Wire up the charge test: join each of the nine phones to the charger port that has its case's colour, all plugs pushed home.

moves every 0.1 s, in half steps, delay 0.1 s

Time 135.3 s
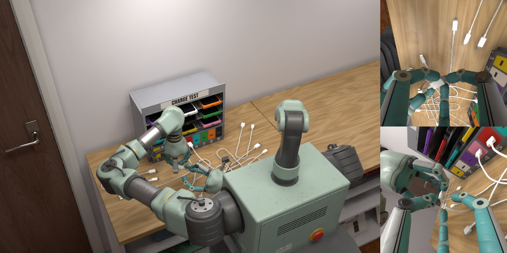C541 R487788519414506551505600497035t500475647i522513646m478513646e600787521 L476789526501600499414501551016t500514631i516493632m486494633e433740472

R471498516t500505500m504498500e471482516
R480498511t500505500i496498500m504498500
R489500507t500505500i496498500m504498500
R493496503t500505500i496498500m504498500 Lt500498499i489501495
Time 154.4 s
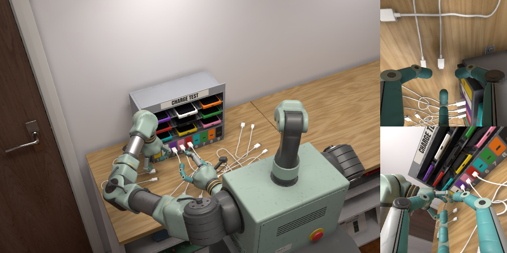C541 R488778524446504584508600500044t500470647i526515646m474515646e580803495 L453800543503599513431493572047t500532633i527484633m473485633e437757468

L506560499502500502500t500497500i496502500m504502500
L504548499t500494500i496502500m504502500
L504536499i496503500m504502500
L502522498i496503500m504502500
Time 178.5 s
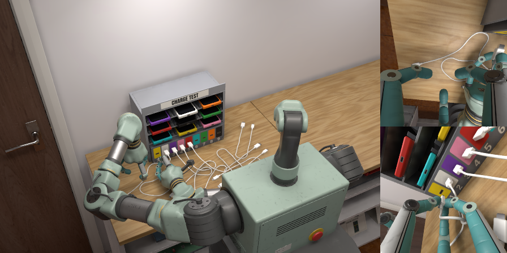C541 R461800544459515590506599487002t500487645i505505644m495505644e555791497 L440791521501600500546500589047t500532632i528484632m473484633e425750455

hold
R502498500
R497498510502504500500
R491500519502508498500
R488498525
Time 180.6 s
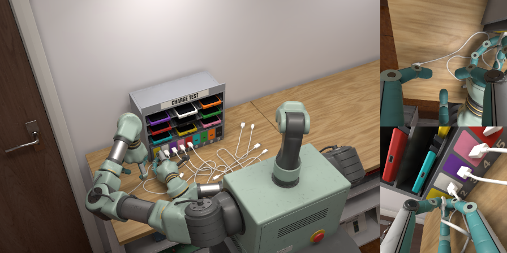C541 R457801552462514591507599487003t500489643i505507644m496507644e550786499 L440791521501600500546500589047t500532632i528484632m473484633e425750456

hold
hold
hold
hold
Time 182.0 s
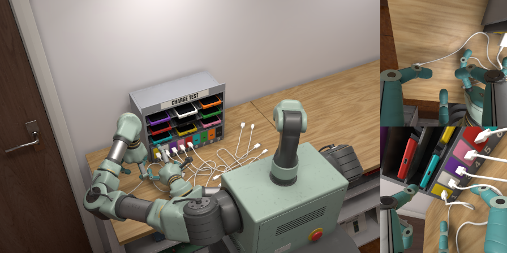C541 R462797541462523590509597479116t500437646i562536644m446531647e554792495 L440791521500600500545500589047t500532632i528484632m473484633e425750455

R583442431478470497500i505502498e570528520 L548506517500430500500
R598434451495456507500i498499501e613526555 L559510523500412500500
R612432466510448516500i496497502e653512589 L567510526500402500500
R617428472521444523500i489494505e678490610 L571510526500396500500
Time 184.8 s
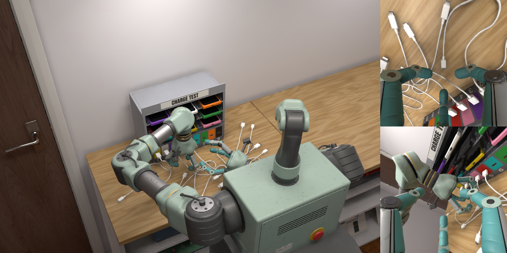C541 R506770525414501551500600499073t500450646i536521646m464521646e619782523 L484799538500600500401500484047t500532632i528484632m473484633e442740481

Rt500512500i491495500m509495500
Rt500512500i496498500m504498500
Rt500512500i496498500m503498500
Rt500509498i488493496m512493496
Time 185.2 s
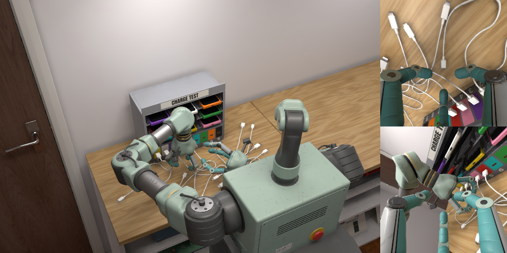C541 R506770524414501551500600499050t500465646i528516646m473516646e619782523 L484799538500600500401500484047t500532632i528484632m473484633e442740481

Rt500502500i498499500m501499500
Rt500506499i493496498m507496498 L499498496
Rt500517495i483490492m517490492
Rt500500501i504502502m496502502
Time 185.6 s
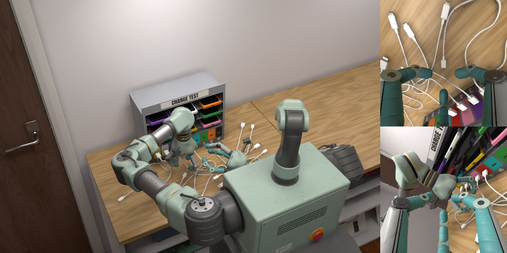C541 R506770524414501551500600499036t500471646i521512645m479513645e619782523 L484799538500600500401500484047t500532632i528484632m473484633e442740481

Rt500495502m492504503
L500498498
hold
Ri502501500
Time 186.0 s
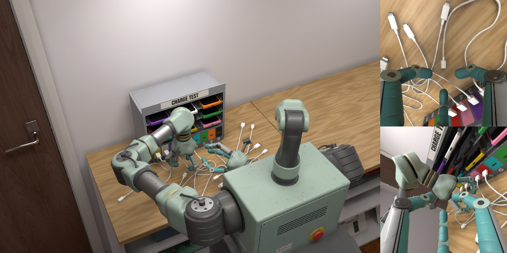C541 R506770524414501551500600499042t500471647i525514647m475514647e619782523 L483799538500600500401500484047t500532632i528484632m473484633e442741481

L500500498t500492500i493504500m508504500
L500502498t500489500i490506500m511506500
L500508498i490506500
L500512498t500496500i496502500m505503499
L500520498t500498500i497502500m502501499
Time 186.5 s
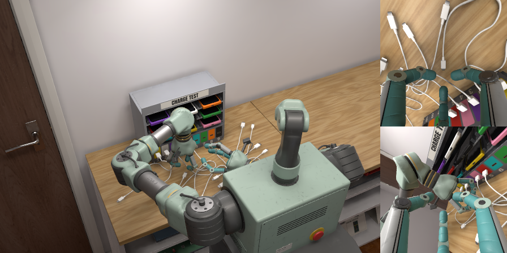C541 R506770524414501551500600499044t500470647i526515647m474515647e619782523 L483800538500600500401500484029t500522632i520489633m481489633e442741481

L500528498m501501500
L500538498t500502500i499500500m501501500
L500546498t500499499i496502498m504503498
L500548498t500498500i499500500m501500500
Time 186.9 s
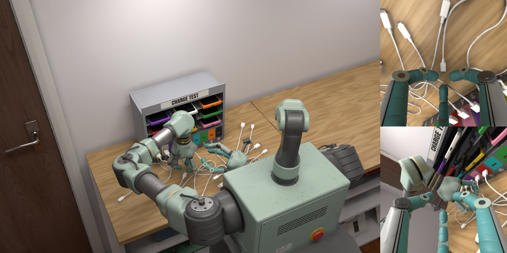C541 R506770524414501551500600499044t500470647i526515647m474515647e619782523 L483804538500600500401500484024t500521632i517491632m483490632e443744480

L500540498t500497499i497502498m502501498
L502530498t500496498i495503497m505502497
L500518498t500500501i501499501m498499501
L501510496m497498503
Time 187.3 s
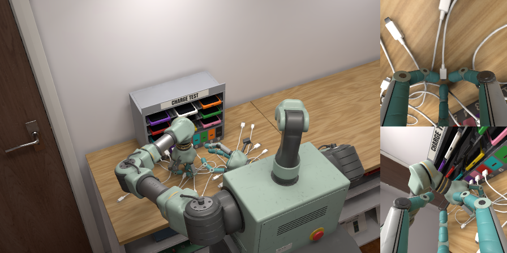C541 R506770524414501551500600499044t500470647i526515647m474515647e619782523 L483811538500600500401500484018t500518631i514492631m486492630e444749480

Li505497504m495497504
Li505496505m496497503
Li506496506
Li507496506
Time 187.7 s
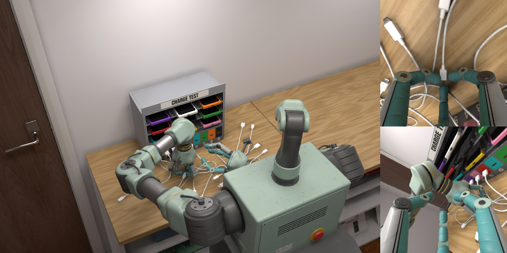C541 R506770524414501551500600499044t500470647i526515647m474515647e619782523 L484812538500600500401500484020t500519633i513493629m483490633e444749479

Li508495507
Li509495507m500499500
L501506496t500494499i501499505m505503499
Lt500494500i500500504
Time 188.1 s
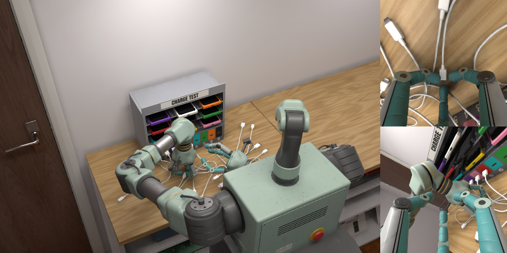C541 R506770524414501551500600499044t500470647i526515647m474515647e619782523 L483812538500600500401500484021t500519633i513492629m482490634e444749479

Li499500504m505503499
Lt500501500i499500503m505502500
Li499500503m505502500
Li499500503m504502500
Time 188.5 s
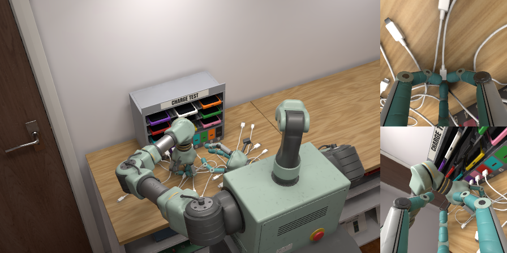C541 R506770524414501551500600499044t500470647i526515647m474515647e619782523 L483812538500600500401500484012t500515633i510494629m487493633e444749480

Lm502501500
Li499500504m500500499
hold
Li500500504
Li500500504
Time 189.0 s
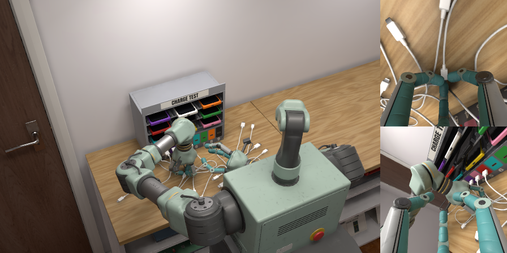C541 R506770524414501551500600499044t500470647i526515647m474515647e619782523 L484812538500600500401500484009t500517633i506496629m489494633e445749480

Li500500504
Li500500504
Li500500504
Li500500504
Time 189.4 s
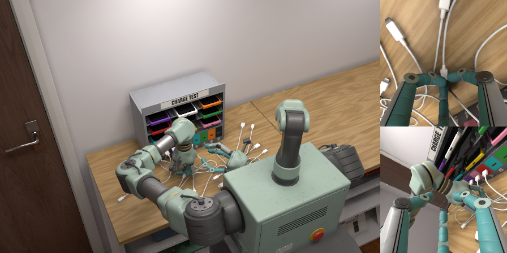C541 R506770524414501551500600499044t500470647i526515647m474515647e619782523 L484812538500600500401500484006t500517633i503498628m489494632e445749480

Li500500504
Li500500504
Li500500504
Li500500504
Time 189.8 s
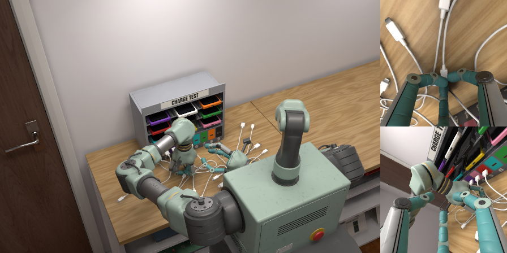C541 R506770524414501551500600499044t500470647i526515647m474515647e619782523 L484812538500600500401500484004t500517633i500501628m488494633e445749480

Lt500497499i502498503m503501499
Lt500495497i500499501m506503496
Lt500492496i498500499m509505494
Li497501499
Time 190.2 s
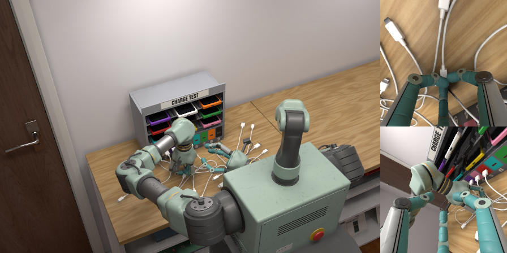C541 R506770524414501551500600499044t500470647i526515647m474515647e619782523 L484812538500600500401500484004t500515632i499501627m489493632e445749480

Lm509505494
hold
Lt500501501i504497506m499500501
Lt500499500i503497504m501501499
Lt500497499i501499503m504503498
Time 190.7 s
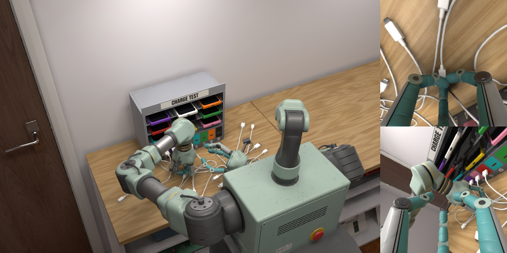C541 R506770524414501551500600499044t500470647i526515647m474515647e619782523 L484812538500600500401500484003t500514632i498502627m490494632e444749479

Lt500495498i500499502m506504496
Lm507504496
Lt500495497i499500501m507504495
Lt500494497i498501500m508505495
Lt500500501i502499505m504503500
Lt500504500i517490505m495498500
L501500496t500512501i524485505m486492499
L499488496t500517500i532481505m478488498
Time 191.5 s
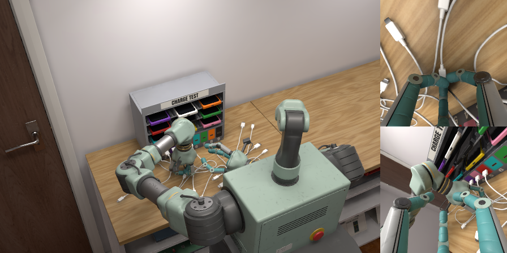C541 R506770524414501551500600499044t500470647i526515647m474515647e619782523 L484812538500600500401500484003t500515633i499501628m489493634e444749479

L501464496i532481504m478488498
L499442496t500508499i527484502m482491498
L500430498i508496501
L500438498i496502501m494497500
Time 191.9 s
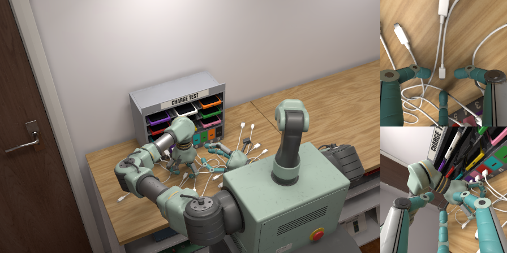C541 R506770525414501551500600499044t500470647i526515647m474515647e619782523 L484809538500600500401500484055t500531633i533481632m468481631e444747480

L500460498i491505501m498500501
Lm505503502
Lm509505502
hold
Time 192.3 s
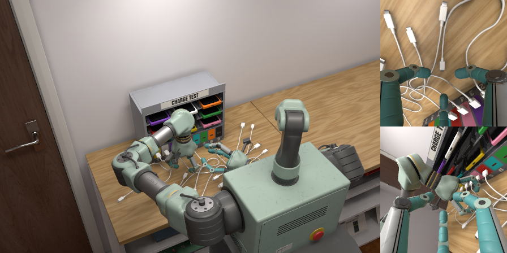C541 R506770524414501551500600499044t500470647i526515647m474515647e619782523 L483801538500600500401500484056t500532632i529483632m463480631e442742481

L501496496m506503501
Lt500500501
Lt500500501
R500502498 L503498492t500495500i494504500m506503500
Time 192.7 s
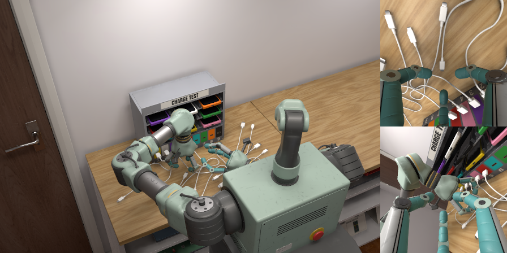C541 R506770524414501551500600499044t500470647i526515647m474515647e619782523 L483801538500600500401500484049t500532633i528484632m472484633e442741481

R498518498 L507498479t500498500i498501500m502501500
R499534496 L506498460500498500500t500498499i496502498m504502498
R499544496 L495498435500492500500t500498500i496502500m504502500
R499542496502500502500 L471498417500484500500t500493500e445504446
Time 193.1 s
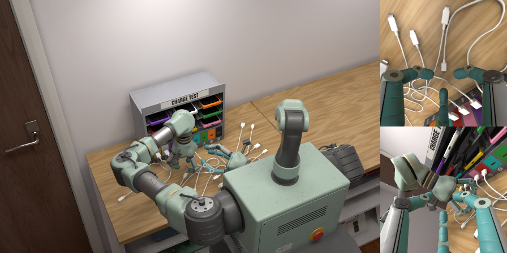C541 R506772524414501551500600499044t500470647i526515647m474515647e620783522 L484801536500600500401500484042t500529633i525486632m475486632e441741480

R499528496 L436498408500474500500i497502501m504502501
L406500410500468500500i497502500m503502500
R498504498500500500500 L387500415498464500500t500500499m502501499
L390500424498466500500t500501500i499501500m501501500
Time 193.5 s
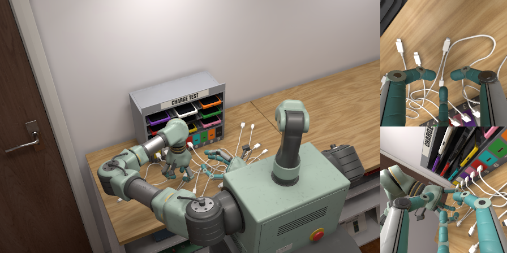C541 R506778524414499551499600500044t500470647i526515647m474515647e621785519 L477801523500600501404500473031t500523633i521488632m479488633e431741469

L412500439498472500500t500500499i498501499m502501499
L439498457500480500500t500499500i499500500m501500500
L467498477t500498499i498501499m502501499
Lt500499501i500500501m500500501
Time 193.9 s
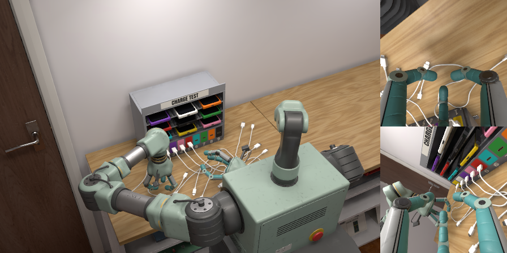C541 R505778524414500551500600500044t500470647i526515647m474515647e621785519 L461801513500600500410500457029t500523632i519489632m481489632e421739455

L497498495
hold
hold
hold
L502516498t500495500i496503500m505503500
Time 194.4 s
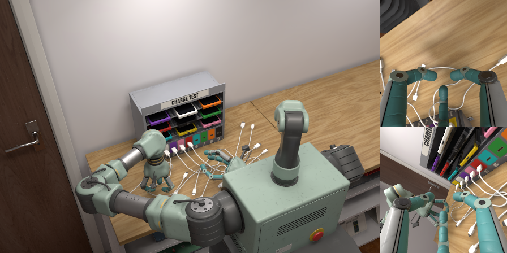C541 R506778524414500551500600500044t500470647i526515647m474515647e621785520 L459802511500600500410500455028t500522633i519489633m481489633e420739453

L503536496
L503550496t500500499i499501499m501501499
L503550496t500498498i496502498m503502497
L502540498t500498500i498501500m501501500
